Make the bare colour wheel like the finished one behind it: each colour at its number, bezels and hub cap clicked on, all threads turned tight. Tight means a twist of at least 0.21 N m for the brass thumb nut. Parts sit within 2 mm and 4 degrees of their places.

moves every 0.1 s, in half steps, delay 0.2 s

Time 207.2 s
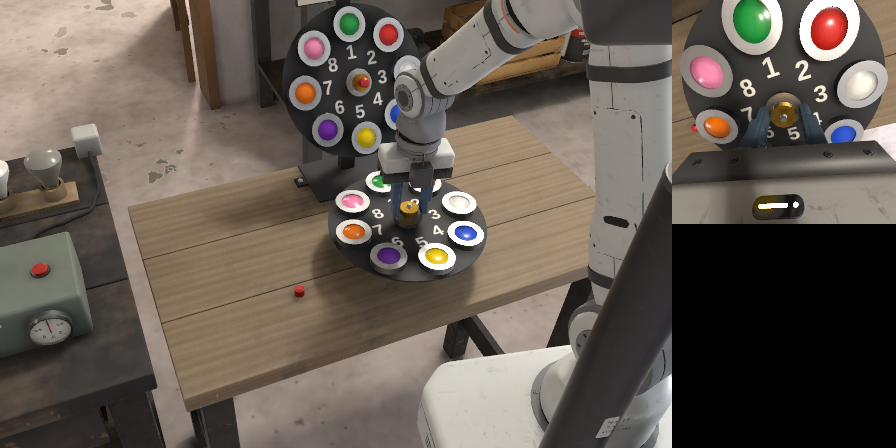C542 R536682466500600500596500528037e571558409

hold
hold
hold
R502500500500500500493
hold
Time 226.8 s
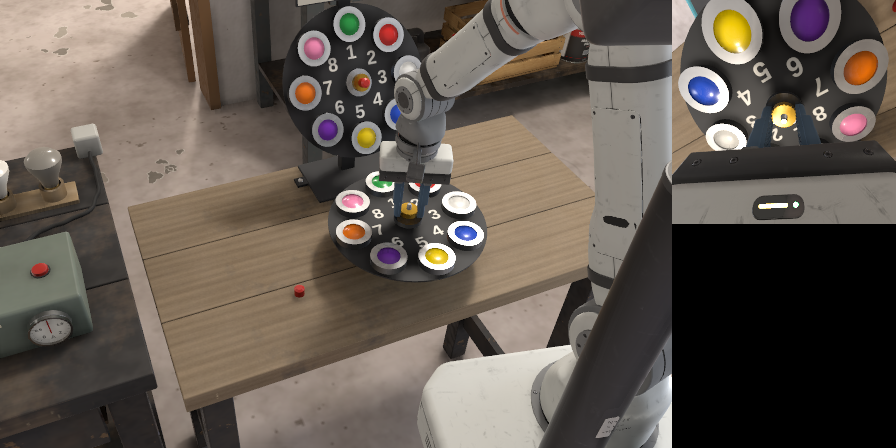C542 R536683465500600500403500526027e571558409

R502500500500624500500
R502500500500618500500
R502500500500592500500
R502500500500564500500
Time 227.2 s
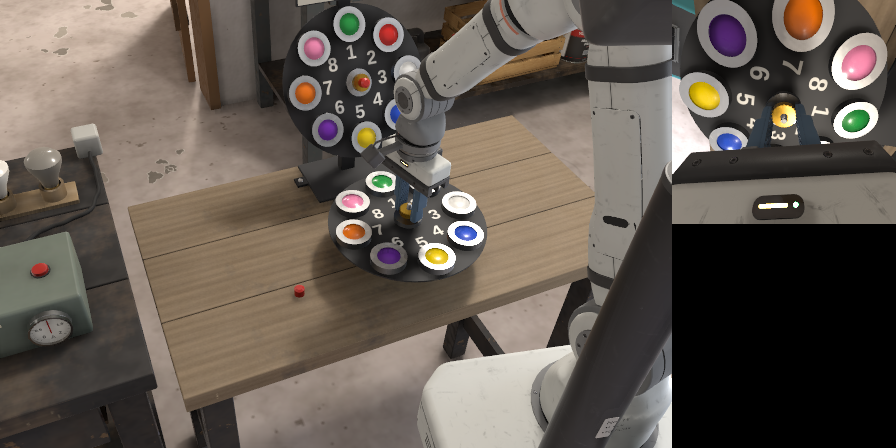C542 R536683465500600500456500590027e571558409

R502500500500546500500
R502500500500542500500
R502500500500540500500
R502500500500546500500
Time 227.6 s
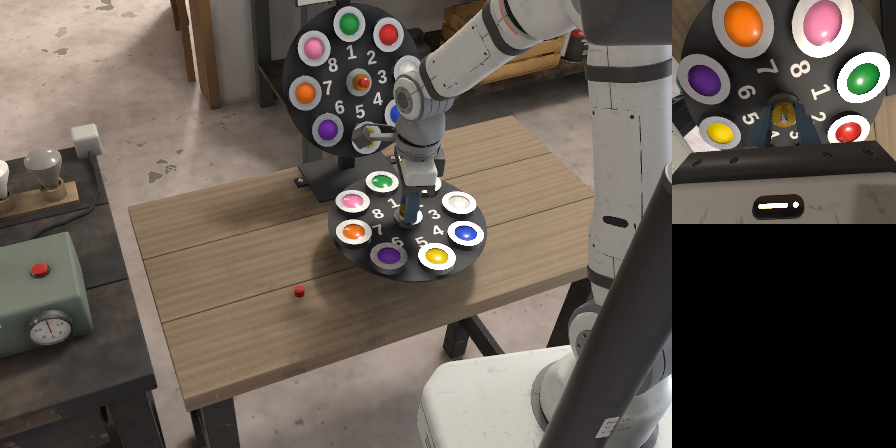C542 R536683465500600500499500600027e571558409

R502500500500572500500
R502500500500596500500
R502500500500592500500
R502500500500568500500
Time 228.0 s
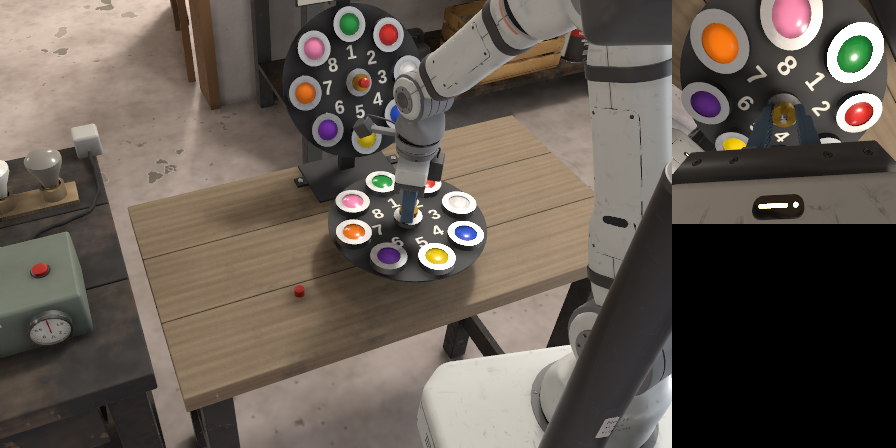C542 R536683466500600500539500592027e571558410

R502500500500538500500
hold
hold
hold
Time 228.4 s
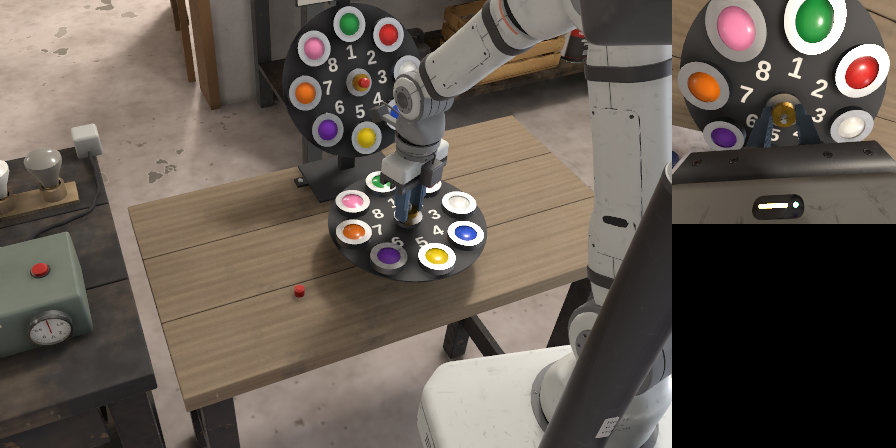C542 R536683466500600500573500568027e571558410

R502500500500498500510
hold
hold
hold
R500500500
